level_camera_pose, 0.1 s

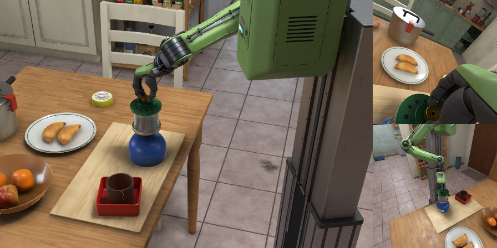R -116 839 1380, -4 100 3, -73 -5 68, 18, tips 14 30 124, 24 64 125, 6 63 124, -10 40 59. Base. Camera 1086, 1 56 83, 100 -1 0
R471710595496600503427495568018t500500500i500500500m500500500r500500500 B500500500

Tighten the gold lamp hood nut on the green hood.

R471710595500600502458498591003t502512497i498492498m500496499r500501498
